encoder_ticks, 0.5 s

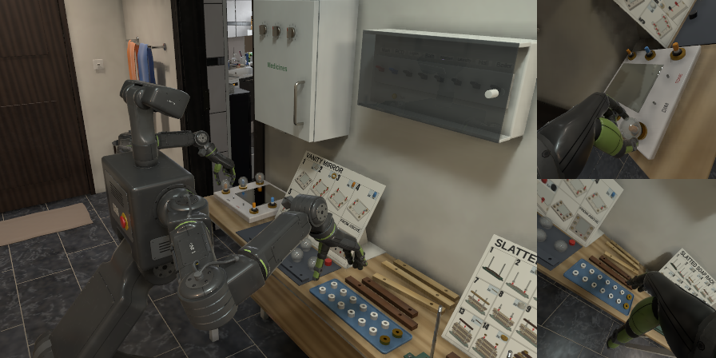R joints 92 112 -75 128 -91 68 -162, 321 -441 208, -1 0 -100, 100 -1 -1, 96, tips 15 -12 123, 21 106 124, 4 106 125, -13 107 122, -28 104 102. L joints 69 76 -74 78 107 -53 -37, 505 466 77, 0 0 -100, -85 52 1, 24, tips 15 -19 124, 15 -71 126, 7 -45 63, -10 -43 56, -22 -42 51. Torso joints 355. Base. Camera -329 -1118 831, 51 77 -38, 83 -56 0
3091,3319,1190,3502,1008,2825,210,96,15,-12,123,21,106,124,4,106,125,-13,107,122,-28,104,102,2831,2911,1204,2939,3269,1442,1622,24,15,-19,124,15,-71,126,7,-45,63,-10,-43,56,-22,-42,51,355,0,0,2048

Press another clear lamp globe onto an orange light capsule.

3091,3319,1190,3502,1008,2825,210,96,15,-12,123,21,106,124,4,106,125,-13,107,122,-28,104,102,2816,2907,1201,2935,3273,1459,1613,9,16,-31,123,16,-59,123,7,-45,63,-10,-43,56,-21,-41,51,355,0,0,2048
